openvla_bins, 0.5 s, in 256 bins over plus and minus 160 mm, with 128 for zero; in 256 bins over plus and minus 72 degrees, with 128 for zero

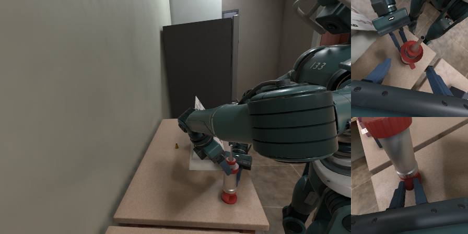R 228 261 680, -38 79 -48, -86 -10 51, 19. L 155 162 589, 53 72 44, 33 30 -89, 81. Base. Camera 555, -10 -93 -36

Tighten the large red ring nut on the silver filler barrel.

128 128 128 128 128 128 1 125 136 130 131 131 124 187 128 128 128
